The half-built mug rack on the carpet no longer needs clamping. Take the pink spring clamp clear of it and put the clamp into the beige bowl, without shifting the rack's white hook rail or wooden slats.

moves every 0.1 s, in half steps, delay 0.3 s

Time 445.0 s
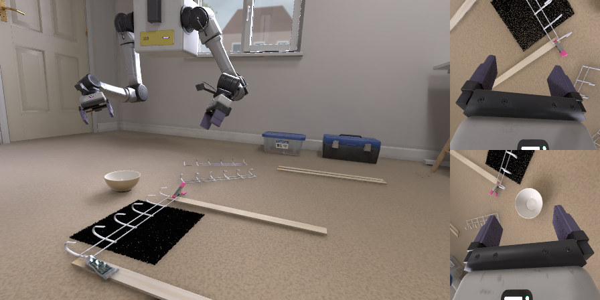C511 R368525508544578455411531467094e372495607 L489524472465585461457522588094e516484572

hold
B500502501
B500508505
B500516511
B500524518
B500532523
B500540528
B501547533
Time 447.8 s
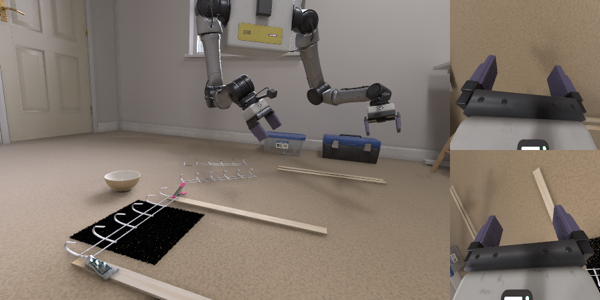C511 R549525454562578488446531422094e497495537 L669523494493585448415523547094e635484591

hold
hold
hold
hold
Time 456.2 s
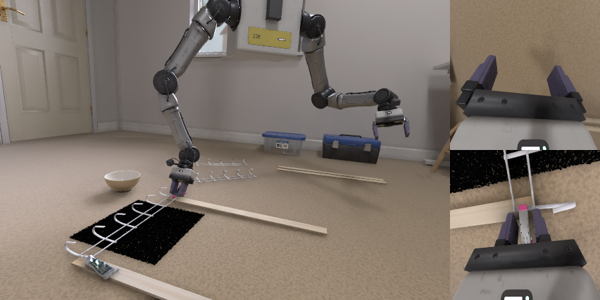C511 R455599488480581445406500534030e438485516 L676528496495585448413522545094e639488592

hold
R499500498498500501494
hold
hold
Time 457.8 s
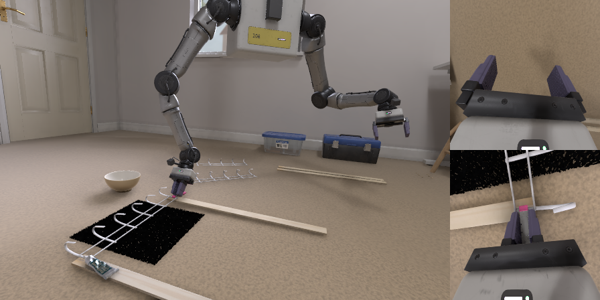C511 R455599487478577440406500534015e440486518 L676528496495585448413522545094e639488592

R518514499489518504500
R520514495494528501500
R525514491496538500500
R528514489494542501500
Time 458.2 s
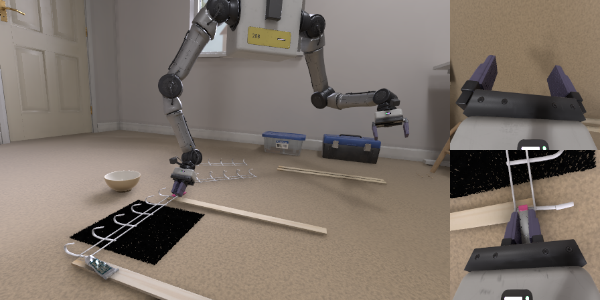C511 R455599487473571435407499537015e444488520 L675529496495585448413522545094e639488592

R531514485493544499500
R532514484490548499504
R535514485490550499500
R538514483489550497504
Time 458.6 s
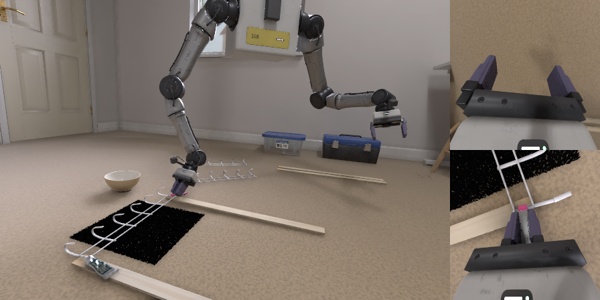C511 R454599488460571442416497554016e446490521 L674529497495585448413522545094e639488592

R540514482489550497500
R544514480489550497500
R545514479490548499500
R545514479488548500500
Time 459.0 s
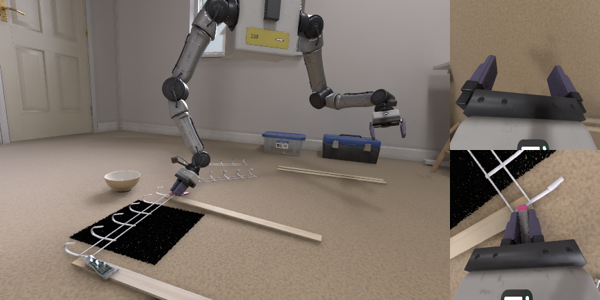C511 R453599490444571457436495577017e451492522 L673529498495585448413522545094e639488592

R547514478488550500500
R547514478490550499500
R548514475490550499504
R550514474488550500500
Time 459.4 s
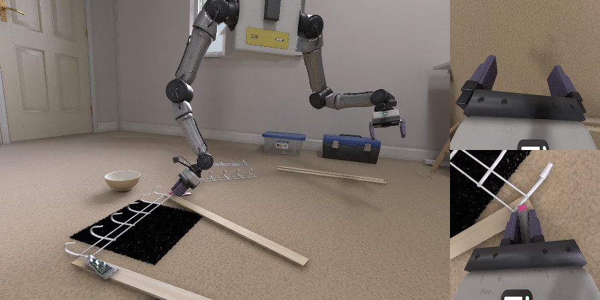C511 R453599491433570474459495591017e455494522 L673529498495585448413522545094e639488592

R550514471488550500500
R549514470488550500500
R550514467488550500500
R551514464489550501504
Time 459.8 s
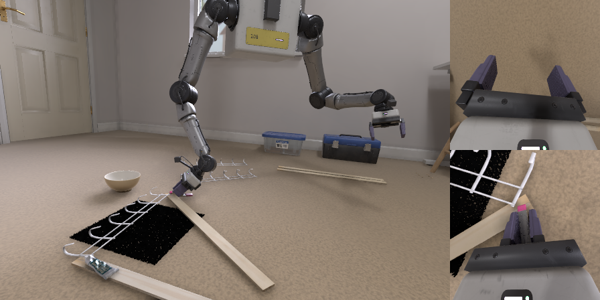C511 R454599493428569493485495599018e460496520 L673529498495585448413522545094e639488592

R550514462489550501500
R552514470491540500504
R555512480491530500500
R557512491
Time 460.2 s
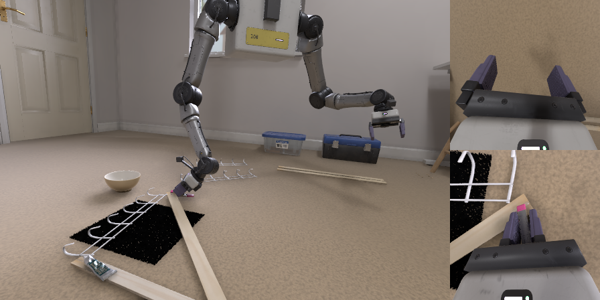C511 R455599494428569511511496599019e464497518 L674529499495585448413522545094e639488592

R560512500
R557510500
R531508503498504504504
hold
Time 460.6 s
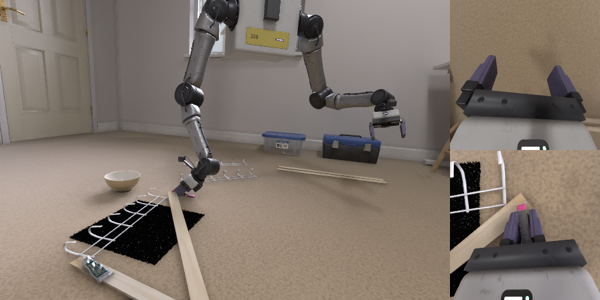C511 R457599495430569517521498598017e465497519 L673529497495585448413522545094e639488592

hold
R499510507
hold
R499510507503500505504
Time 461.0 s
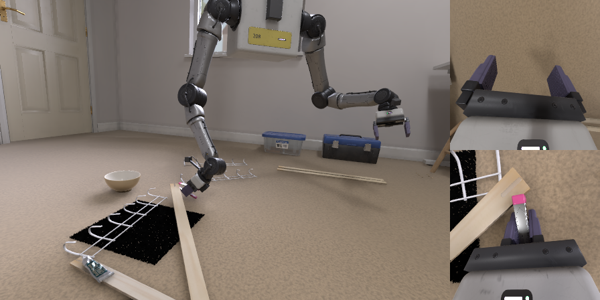C511 R463599494431571517524500597016e466497520 L676528496495585448413522545094e639488592

hold
hold
R499510505502500503509
R497510502
R493510504
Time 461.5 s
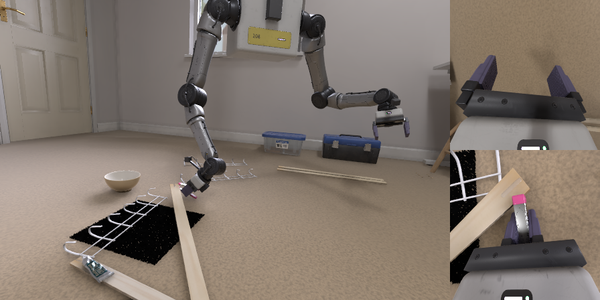C511 R463599494431571517524500597015e466497520 L676528496495585448413522545094e639488592

R489508504501500506500
R485508506
R481508506
R477508508
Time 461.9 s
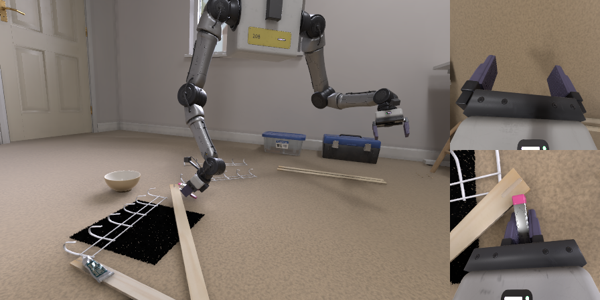C511 R463599494432571517523499597015e466497520 L676528496495585448413522545094e639488592

R475506509
R475506509
R475506509
R479506507
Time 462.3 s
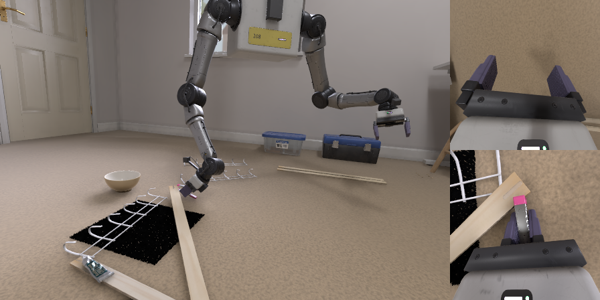C511 R462599494432571517523500597016e465497521 L677528496495585448413523545094e639488592

R483506507
hold
hold
hold
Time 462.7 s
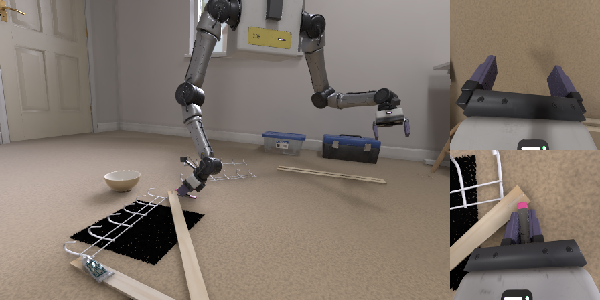C511 R459599495432571517523500597016e463497521 L676528496495585448413522545094e639488592

R493506508501502506504
R493506511
R489506518
R489508525502500508500
R486508536e505502501
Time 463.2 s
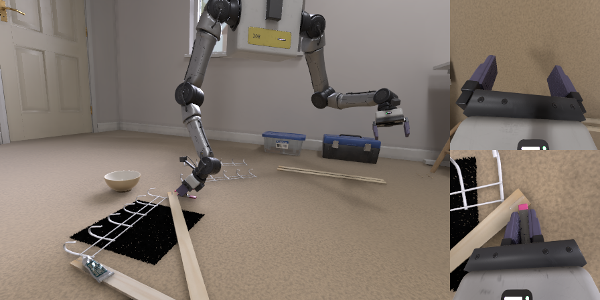C511 R458599495432572517524500597016e463497521 L676528496495585448413522545094e639488592

R483508547
R480508553
R480510553
R483510547
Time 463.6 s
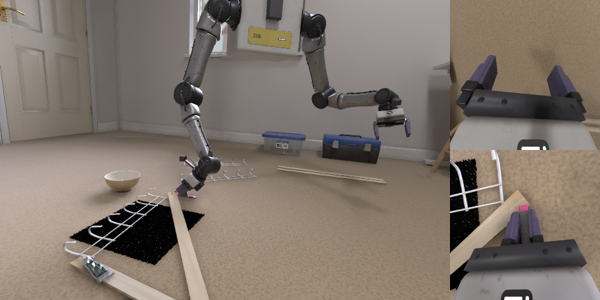C511 R458599497432572516525501597015e460496523 L677528495495585447413523544094e639488592

R487508537
R490508531
hold
hold
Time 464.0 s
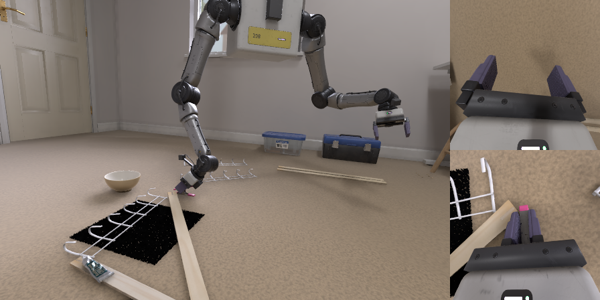C511 R455599502432572516525501597015e458495526 L676528495495585447413522545094e639488592

R492510526
hold
hold
R495506515
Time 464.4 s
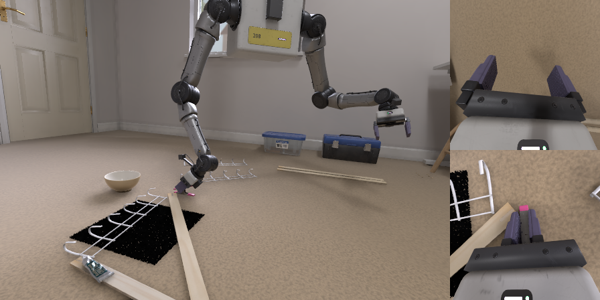C511 R455599503433572516525502597015e458495526 L676528495495585447413523545094e639488592

R495502507
R497496506
R497490506
R493480508
R489468509
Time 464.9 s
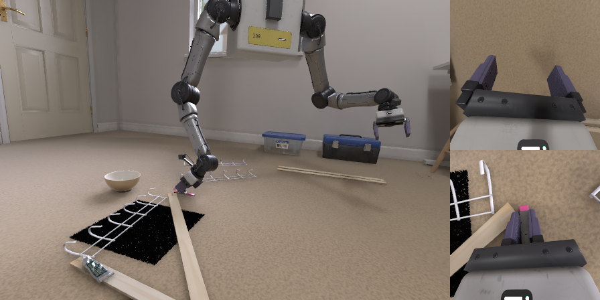C511 R455598502432572517524500597015e457495526 L676528496495585448413522545094e639488592

R478450510
R478430506
R460416502
R442414499501502497500
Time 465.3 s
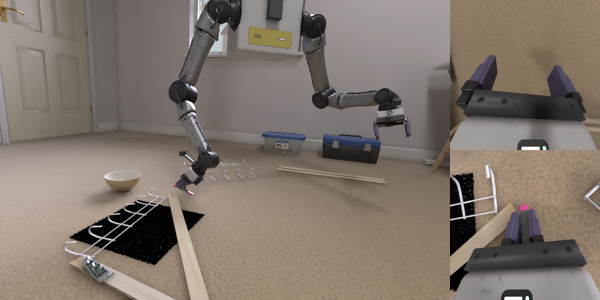C511 R455593503430570517524500597015e451493528 L677528496495585448413522545094e639488592

R418430501
R398452503500502496500
R388474506
R386488505498502497500
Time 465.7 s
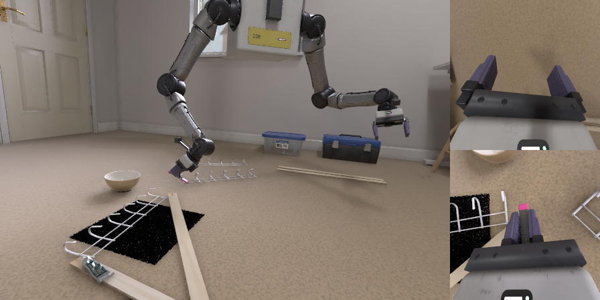C511 R448578504431570517524500597015e438486531 L676528496495585448413522545094e639488592

R387498504498502497500
R387502504497502495500
R389504503
R390502505500502496500
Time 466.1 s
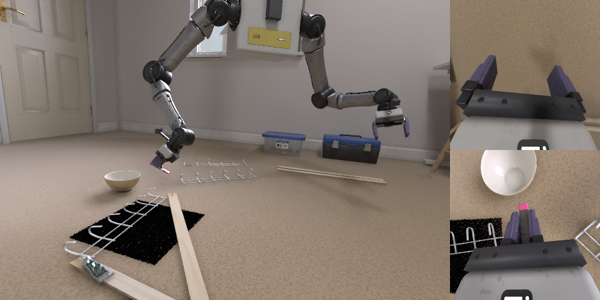C511 R423571505433572518525500597015e421471532 L676528496495585448413522545094e639488592

R402502505500502496500
R412502504
R429502501499500498500
R448502502
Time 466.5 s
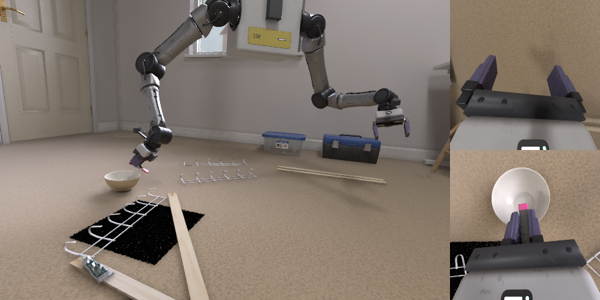C511 R401572505435574518527500596015e415465531 L676528496495585448413522545094e639488592

R470502501499500498500
R489500501
hold
hold
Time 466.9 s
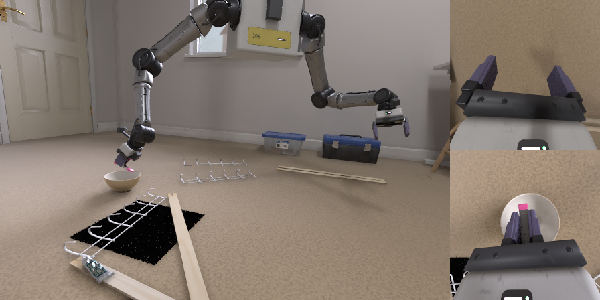C511 R388572506436575518527500596015e414463530 L676528496495585448413522545094e639488592

R500512500498500492500
R499524503495500482500
R499534505492500474500
R499540505492500470500
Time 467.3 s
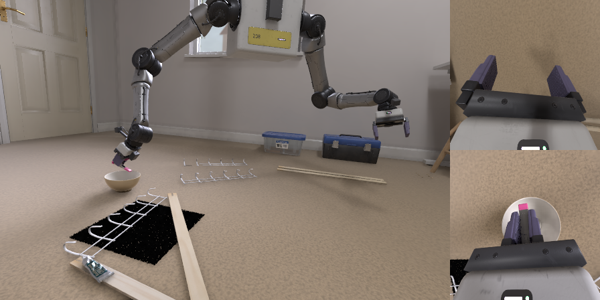C511 R387572506437575518527500596015e414463530 L676528496495585448413522545094e639488592

R500554504492500470500
R499564503493500476500
R503566501495500482500
R506558499495500487500
